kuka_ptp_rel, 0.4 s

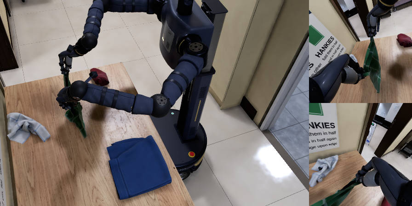R joints 94 10 -94 82 52 -91 129, 649 6 1034, 28 25 -93, 66 -75 0, 0, tips 14 42 125, 21 50 126, 5 52 127, -13 47 122, -28 49 109. L joints 81 44 -69 70 104 -72 -25, 635 227 1036, -12 -12 -99, -63 77 -1, 0, tips 14 -40 125, 21 -50 126, 5 -52 126, -13 -47 122, -27 -49 110. Torso joints 696. Base. Camera 628 1166 2046, -25 -62 -74, -95 31 6

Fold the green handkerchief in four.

R: PTP_REL {A1 -2.80, A2 3.02, A3 -1.84, A4 8.95, A5 -3.11, A6 -0.20, A7 4.58}
L: PTP_REL {A1 -4.68, A2 6.46, A3 -1.37, A4 11.34, A5 -0.30, A6 6.87, A7 3.11}
